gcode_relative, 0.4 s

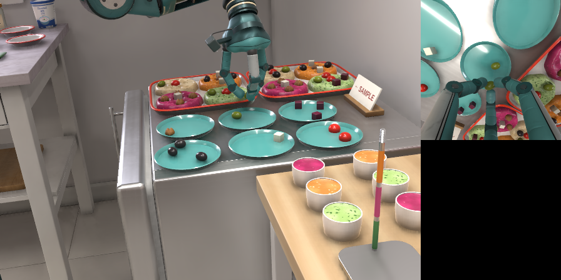R 545 216 910, 0 0 -100, -34 94 0, 16, tips 0 -17 152, 13 8 152, -14 8 152. Base. Camera 601 -752 1235, -14 90 -41, 99 11 -8

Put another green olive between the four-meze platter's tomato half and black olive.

G91 G1 X-36.8 Y47.2 Z2.0 A0.4 B-0.1 C16.2 S1.2
